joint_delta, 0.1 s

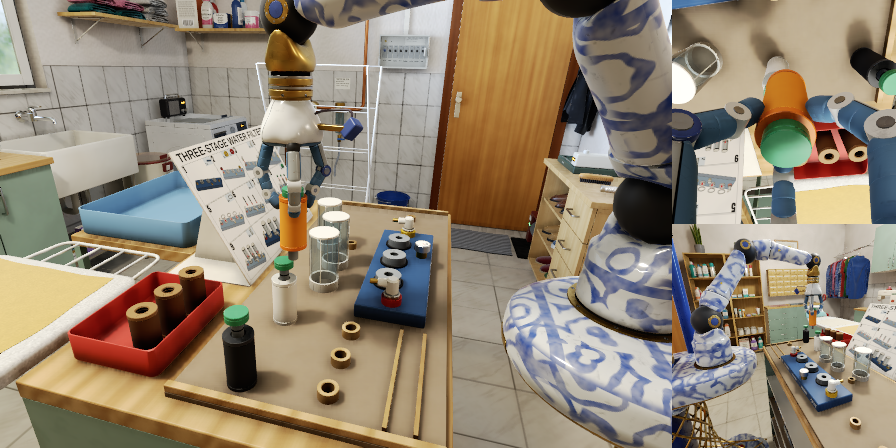R joints -37 34 -41 77 22 77 -59, 564 98 232, 0 0 -100, 58 82 0, 34, tips 0 -24 145, 23 13 145, -22 12 145. Torso joints 558. Base. Camera 349 614 422, 26 -89 -37, -96 -28 2

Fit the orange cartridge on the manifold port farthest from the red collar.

R517454482567477480485485t500519491i475485486m525486485 B500500500
